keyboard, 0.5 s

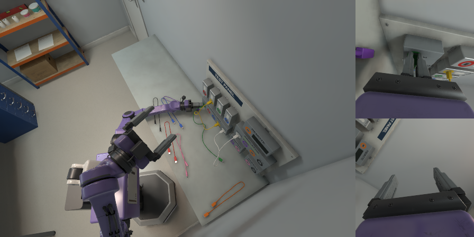R -102 450 211, 62 16 77, -50 -68 55, 94. L 42 1143 677, 100 0 0, 0 -100 0, 12. Base. Camera 1235, -10 89 45, 99 12 0

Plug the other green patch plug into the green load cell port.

L> z21
